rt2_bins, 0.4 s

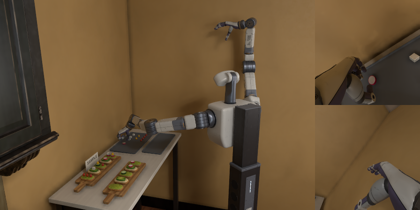R 376 -179 867, 58 37 -72, 63 36 69, 96, tips 15 -12 123, 21 106 124, 4 106 125, -13 107 122, -28 104 102. L 710 522 31, 0 0 -100, -65 -76 0, 24, tips 17 -20 106, 17 -74 108, 7 -43 74, -10 -40 66, -21 -39 59. Base. Camera -1286 1208 871, 86 -44 -25, -45 -89 -2

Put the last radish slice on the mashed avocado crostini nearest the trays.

0 128 128 128 128 128 128 0 128 128 128 128 128 128 128 128 128 128 128 128 128 128 128 128 129 107 128 128 128 196 128 126 128 128 130 128 128 128 128 128 128 128 128 128 128 128 128 128
